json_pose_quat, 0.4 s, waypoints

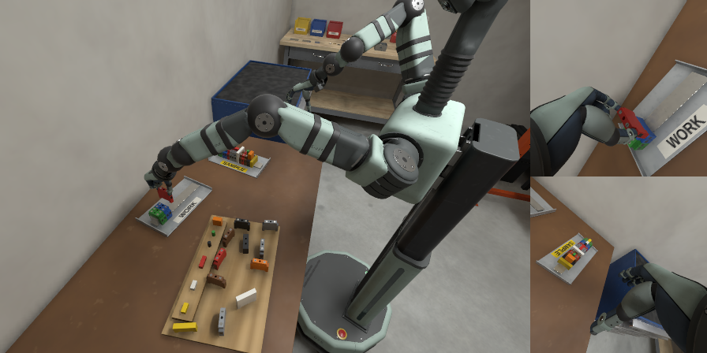R 460 -87 278, 0 0 -100, 100 0 0, 81, tips 13 -10 103, 18 89 104, 3 89 105, -11 90 102. L 647 438 122, -1 0 -100, -99 -13 1, 24, tips 13 -13 105, 12 -63 105, 5 -38 53, -9 -36 47. Base. Camera 72 726 718, 40 -62 -68, -82 -58 5
{"right": {"position": [0.460, -0.087, 0.278], "rotation": [0.000, 0.707, 0.707, -0.001], "gripper": 0.081, "thumb": [0.013, -0.010, 0.103], "index": [0.018, 0.089, 0.104], "middle": [0.003, 0.089, 0.105], "ring": [-0.011, 0.090, 0.102]}, "left": {"position": [0.647, 0.438, 0.122], "rotation": [0.003, 0.752, -0.659, -0.003], "gripper": 0.024, "thumb": [0.013, -0.013, 0.105], "index": [0.012, -0.063, 0.105], "middle": [0.005, -0.038, 0.053], "ring": [-0.009, -0.036, 0.047]}, "base": [0.000, 0.000, 0.000]}

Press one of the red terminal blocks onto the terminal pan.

{"left": {"position": [0.658, 0.435, 0.070], "rotation": [0.000, 0.758, -0.653, -0.002], "gripper": 0.009, "thumb": [0.014, -0.027, 0.102], "index": [0.014, -0.050, 0.103], "ring": [-0.009, -0.036, 0.046]}}
